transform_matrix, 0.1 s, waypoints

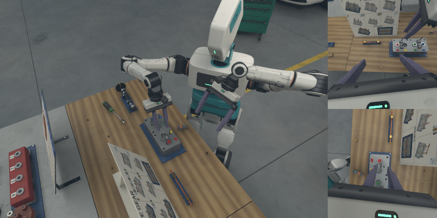R 465 -176 180, 17 19 -97, 73 -68 -1, 37. L 407 35 259, 50 -29 -82, -50 -87 0, 128. Base. Camera 1055 130 1025, -61 -30 -73, -39 92 -5
right matrix: 0.663 0.729 0.171 0.465 0.702 -0.685 0.195 -0.176 0.259 -0.009 -0.966 0.180; gripper: 0.037
left matrix: 0.711 -0.500 0.495 0.407 -0.410 -0.866 -0.285 0.035 0.571 -0.001 -0.821 0.259; gripper: 0.128
base: 0.000 0.000 0.000

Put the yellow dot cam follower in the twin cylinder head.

right matrix: 0.663 0.729 0.171 0.465 0.702 -0.685 0.195 -0.177 0.259 -0.010 -0.966 0.180
left matrix: 0.707 -0.508 0.492 0.408 -0.418 -0.861 -0.288 0.035 0.570 -0.002 -0.821 0.259
base: 0.000 0.000 -0.142
